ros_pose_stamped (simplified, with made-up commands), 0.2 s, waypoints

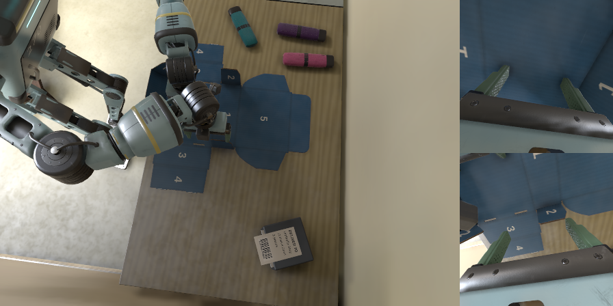R 624 -181 115, 3 0 -100, 100 9 3, 102. L 523 -48 15, 0 0 -100, -100 -9 0, 96. Base. Camera 757 -501 986, -7 31 -95, 98 21 0
right_pose: {position: {x: 0.6245, y: -0.1806, z: 0.1154}, orientation: {x: 0.676, y: 0.737, z: 0.008, w: 0.013}}
right_gripper: {position: 0.1018}
left_pose: {position: {x: 0.5230, y: -0.0478, z: 0.0148}, orientation: {x: -0.737, y: 0.676, z: 0.001, w: 0.001}}
left_gripper: {position: 0.0957}
base: {forward: 0.0000, left: 0.0000, turn_left: 0.000}

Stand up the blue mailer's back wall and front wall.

right_pose: {position: {x: 0.6634, y: -0.1774, z: 0.1065}, orientation: {x: 0.676, y: 0.737, z: 0.014, w: 0.022}}
left_pose: {position: {x: 0.5228, y: -0.0469, z: -0.0002}, orientation: {x: -0.738, y: 0.674, z: 0.001, w: 0.004}}
base: {forward: -0.0001, left: -0.0001, turn_left: 0.000}
